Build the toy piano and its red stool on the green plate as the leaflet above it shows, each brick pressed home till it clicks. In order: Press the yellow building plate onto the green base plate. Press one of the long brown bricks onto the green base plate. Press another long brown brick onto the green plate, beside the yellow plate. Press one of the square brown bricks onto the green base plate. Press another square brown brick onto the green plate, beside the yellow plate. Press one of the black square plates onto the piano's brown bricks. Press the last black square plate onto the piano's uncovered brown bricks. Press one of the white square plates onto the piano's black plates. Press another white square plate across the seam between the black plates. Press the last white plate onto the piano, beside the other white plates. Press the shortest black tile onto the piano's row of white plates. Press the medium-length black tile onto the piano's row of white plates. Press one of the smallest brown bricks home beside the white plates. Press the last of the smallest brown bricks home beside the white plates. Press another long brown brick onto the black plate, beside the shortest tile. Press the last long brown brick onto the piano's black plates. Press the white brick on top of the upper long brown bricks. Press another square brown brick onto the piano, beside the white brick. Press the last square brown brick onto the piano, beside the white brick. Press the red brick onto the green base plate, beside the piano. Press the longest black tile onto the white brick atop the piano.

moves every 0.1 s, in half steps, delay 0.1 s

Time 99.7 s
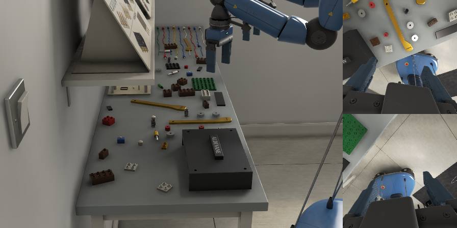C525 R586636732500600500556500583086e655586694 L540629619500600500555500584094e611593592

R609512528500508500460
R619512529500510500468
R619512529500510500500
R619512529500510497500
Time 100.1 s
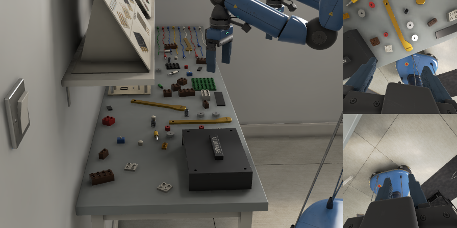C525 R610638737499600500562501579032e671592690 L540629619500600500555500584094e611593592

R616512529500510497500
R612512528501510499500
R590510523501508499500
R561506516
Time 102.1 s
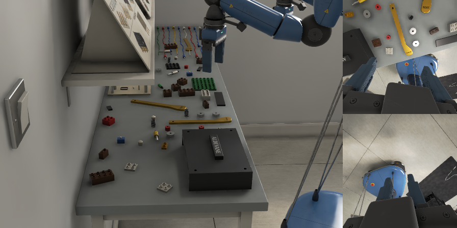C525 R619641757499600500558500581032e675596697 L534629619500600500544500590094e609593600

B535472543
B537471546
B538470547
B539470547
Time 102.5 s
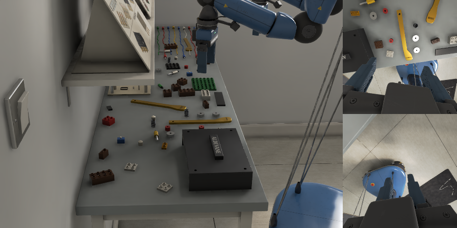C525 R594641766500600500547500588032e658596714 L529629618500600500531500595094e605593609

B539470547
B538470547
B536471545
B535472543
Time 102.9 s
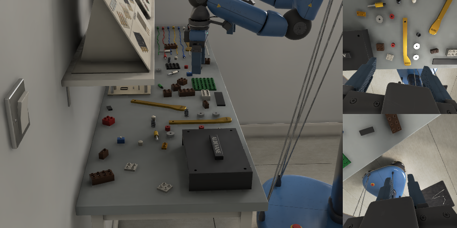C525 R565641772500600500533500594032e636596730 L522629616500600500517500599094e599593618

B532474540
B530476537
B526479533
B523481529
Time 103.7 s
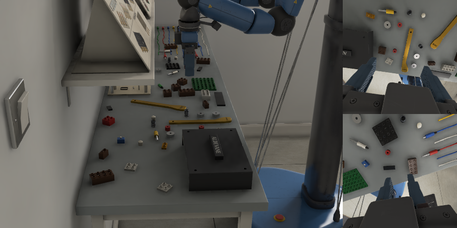C525 R528642774500600500515500599032e603596747 L515629612500600500498500600094e590593630

hold
hold
hold
R500506500e500506500 L500506500e500506500
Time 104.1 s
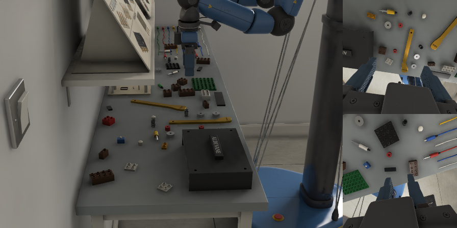C525 R527641773500600500514500599032e601596747 L515629612500600500497500600094e589593630

R499518501e500518500 L499518501e500518500
R499532501e500532500 L499532501e500532500
R500544500e500540500 L500544500e503540500
R501552499e501542499 L501552499e503542500
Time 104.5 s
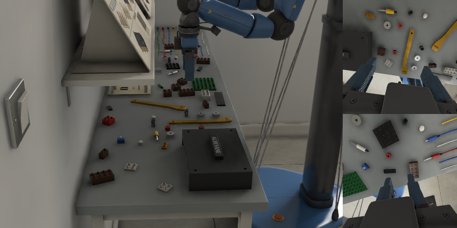C525 R526647773500600500515500599032e601600747 L515634612500600500497500600094e589597630

R501544499e500540500 L501544499e501540501
R501538499e500540500 L501538499e500540500
R500538500e500540500 L500538500e500540500
R500538500e500540500 L500538500e500540500
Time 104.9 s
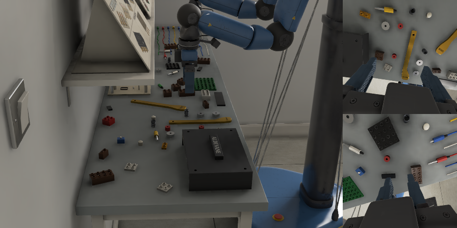C525 R527657773500600500515500599032e601609747 L515644612500600500497500600094e589606630

R500538500e500540500 L499538501e500540500
R500540500e500540500 L500540500e500540500
R500540500e500540500 L501540501e500540500
R500532500e499540501 L501532501e499540499
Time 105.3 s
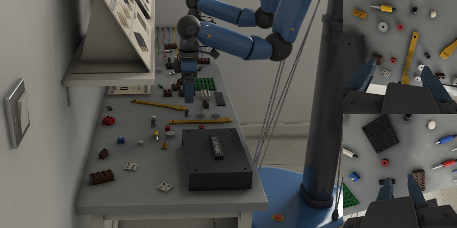C525 R526666773500600500515500599032e601618747 L515653612500600500497500600094e589615630

R500516500e497532500 L500518500e496530499
hold
hold
hold
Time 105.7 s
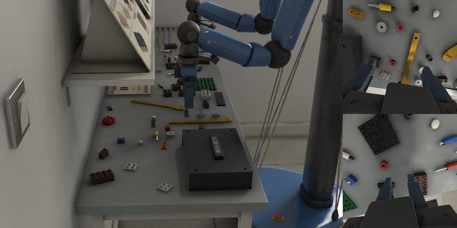C525 R526669773500600500515500599032e601624747 L515657612500600500497500600094e589621630

R501502501
hold
R506502506 L499500496499504501500
R515504513 L494502489499514504500
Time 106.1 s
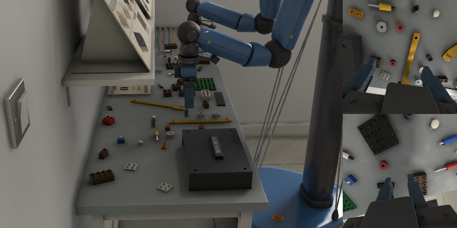C525 R527669773500600500514500599032e601624747 L515657612500600500498500600094e589621630

R534510526 L487500473499530507460
R552514541500502500500 L479498456497550511460
R553514543 L474496445496564510460
R539512531 L474494439493572507460
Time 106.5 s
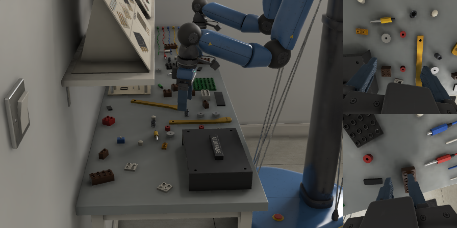C525 R535672780500600499515501599032e606625746 L511657605493600499527502596084e588621629

R521508519501500499500 L471494436493574507460
R508504509 L471498436493576504460
L472502438491576503462
L472508440491576503500
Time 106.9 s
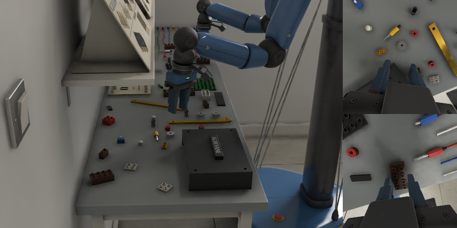C525 R539673784500600500515500599032e608625745 L504656591489599500574508567033e583618623

L475520443491576503500
L476536447490576501500
L476554456492570497500
L478566472494558489500
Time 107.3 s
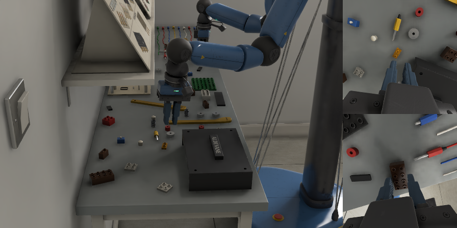C525 R539673784500600500515500599032e608625745 L499662579488599500598511515016e576614617

L483562486496542484500
L493544499497524486500
L499524504499510490500
hold
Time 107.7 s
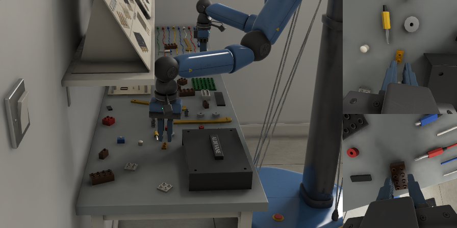C525 R539673784500600500515500599032e608625745 L496674576499600500599501487016e568609613

hold
hold
hold
L499506510
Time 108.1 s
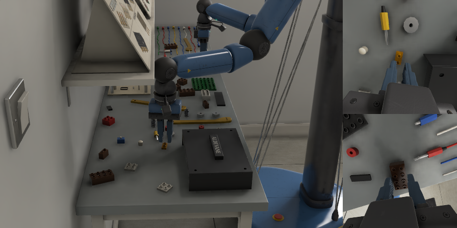C525 R539673784500600500516500599032e608625745 L496674576500600500599500487016e567608612

L496512518500498500500
L497516514
L500520506
L500518500
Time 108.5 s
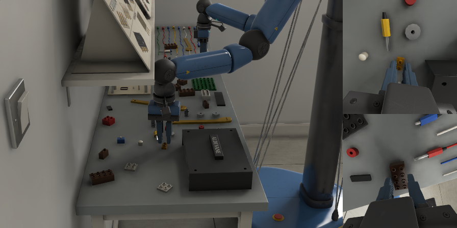C525 R539673784500600500516500599032e608625745 L495677579500600500599500488016e567608613

L500512500
L500506500
L500502500
hold
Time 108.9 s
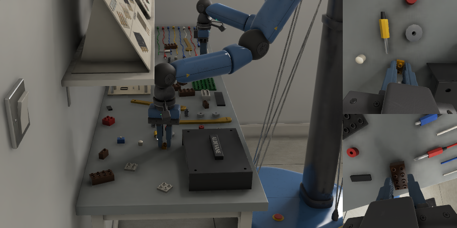C525 R539673784500600500516500599032e608625745 L495680579500600500599500488016e566608613

L500500500500500500484
hold
hold
hold
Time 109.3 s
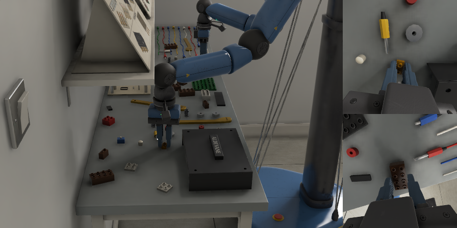C525 R539673784500600500516500599032e608625745 L495680579500600500599500488010e566608613

hold
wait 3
L501484501500502503500
L504466510499502507500
L510448535498500513500
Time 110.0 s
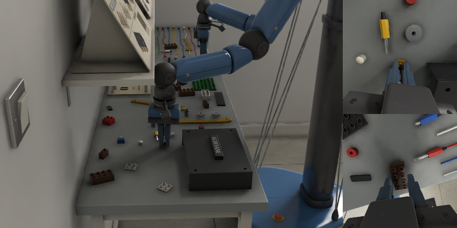C525 R539673784500600500516500599032e608625745 L495678579499600500599501487009e567609614

L518436567500500514500
L526444595500500511500
L530460613500498506500
L532476620500498503500
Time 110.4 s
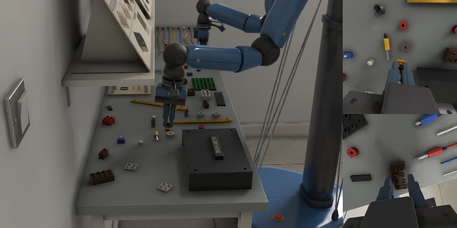C525 R539673784500600500516500599032e608625745 L499666592489599499599511487009e579617622

L533484622501498501500
L533490622501496499500
L533496622503496497500
L533500625503496497500
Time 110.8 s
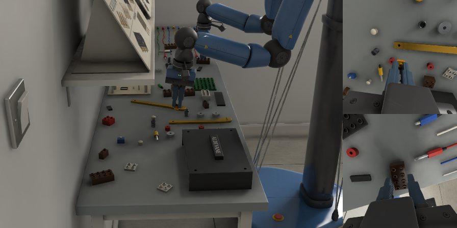C525 R539673784500600500516500599032e608625745 L506662619488599498599512490009e590622632

L533502625503496497500
L533504625503496494500
L533506625503496494500
L533510625503496494500
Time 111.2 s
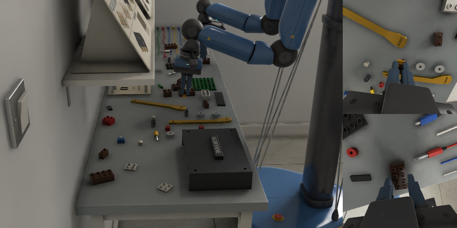C525 R539673784500600500516500599032e608625745 L514662646490600499599510493009e596623638

L533512625503494494500
L533514625501494496500
L533514625501496496500
L533518625503496494500
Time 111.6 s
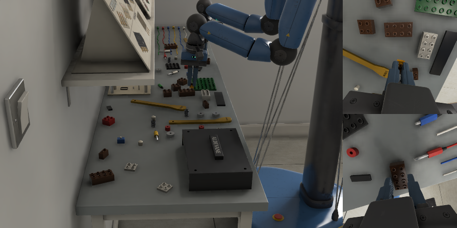C525 R539673784500600500516500599032e608625745 L521665673494600499600506497009e597623643

L532520623503496494500
L532524618501496493500
L529528609503496494500
L522526579503496497500
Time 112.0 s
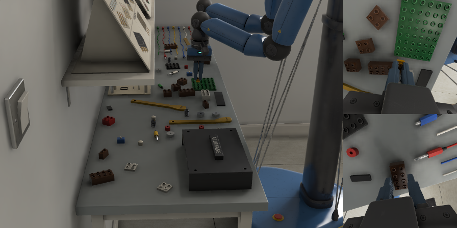C525 R539673784500600500516500599032e608625745 L528669699498600499600502500009e593621652

L512522547501498499500
L505518523
L501512507501500499500
L500506500
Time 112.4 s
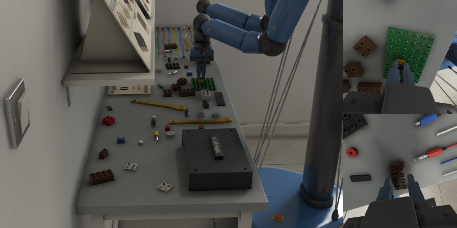C525 R539673784500600500516500599032e608625745 L532674711500600500600500501009e591619657

hold
hold
L500486503
L503478506
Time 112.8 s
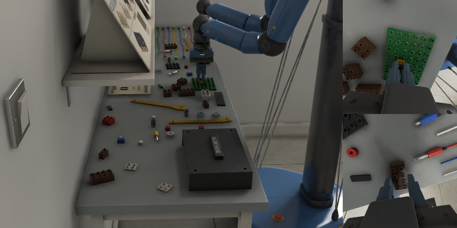C525 R539673784500600500516500599032e608625745 L532675711500600500600500502009e591619657

L504490510
L504510510
L504516507500498500500
L503512503
